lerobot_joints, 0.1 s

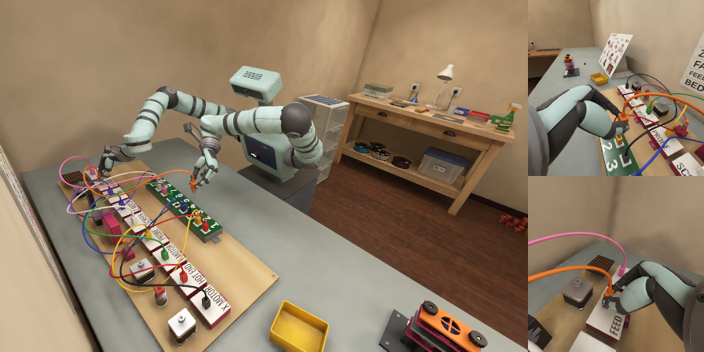R joints 130 52 -113 81 -139 101 -53, 724 -243 64, 54 0 -84, -1 -100 -1, 3, tips 15 27 104, 14 49 105, 6 38 53. L joints 149 48 -106 111 -145 130 -39, 579 121 165, 70 0 -71, 0 -100 0, 5, tips 13 -27 104, 13 -50 105, 6 -38 53. Torso joints 88. Base. Camera 910 631 565, -67 -53 -51, -67 74 12
{"right_j1.pos": 130.4, "right_j2.pos": 51.6, "right_j3.pos": -112.6, "right_j4.pos": 81.4, "right_j5.pos": -138.9, "right_j6.pos": 101.5, "right_j7.pos": -52.9, "right_grip.pos": 4, "right_thumb_x.pos": 15.4, "right_thumb_y.pos": 27.5, "right_thumb_z.pos": 104.1, "right_index_x.pos": 13.5, "right_index_y.pos": 49.1, "right_index_z.pos": 104.7, "right_middle_x.pos": 5.5, "right_middle_y.pos": 37.6, "right_middle_z.pos": 53.0, "left_j1.pos": 149.3, "left_j2.pos": 47.9, "left_j3.pos": -106.3, "left_j4.pos": 111.0, "left_j5.pos": -144.5, "left_j6.pos": 130.2, "left_j7.pos": -39.0, "left_grip.pos": 6, "left_thumb_x.pos": 13.0, "left_thumb_y.pos": -26.5, "left_thumb_z.pos": 104.0, "left_index_x.pos": 13.1, "left_index_y.pos": -49.7, "left_index_z.pos": 105.4, "left_middle_x.pos": 5.7, "left_middle_y.pos": -37.8, "left_middle_z.pos": 53.2, "t1.pos": 87.5, "forward.pos": 0.0, "left.pos": 0.0, "turn_left.pos": 0.0}

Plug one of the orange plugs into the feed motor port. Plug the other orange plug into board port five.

{"right_j1.pos": 130.5, "right_j2.pos": 48.4, "right_j3.pos": -113.1, "right_j4.pos": 73.1, "right_j5.pos": -132.1, "right_j6.pos": 103.9, "right_j7.pos": -64.9, "right_grip.pos": 0, "right_thumb_x.pos": 17.2, "right_thumb_y.pos": 59.3, "right_thumb_z.pos": 87.2, "right_index_x.pos": 20.2, "right_index_y.pos": 18.3, "right_index_z.pos": 85.9, "right_middle_x.pos": 5.5, "right_middle_y.pos": 37.6, "right_middle_z.pos": 53.2, "left_j1.pos": 149.4, "left_j2.pos": 48.0, "left_j3.pos": -106.3, "left_j4.pos": 110.9, "left_j5.pos": -144.5, "left_j6.pos": 130.1, "left_j7.pos": -39.0, "left_grip.pos": 0, "left_thumb_x.pos": 14.5, "left_thumb_y.pos": -40.4, "left_thumb_z.pos": 99.3, "left_index_x.pos": 15.5, "left_index_y.pos": -35.5, "left_index_z.pos": 100.3, "left_middle_x.pos": 5.6, "left_middle_y.pos": -37.3, "left_middle_z.pos": 53.4, "t1.pos": 87.3, "forward.pos": -0.1, "left.pos": 0.0, "turn_left.pos": 0.0}
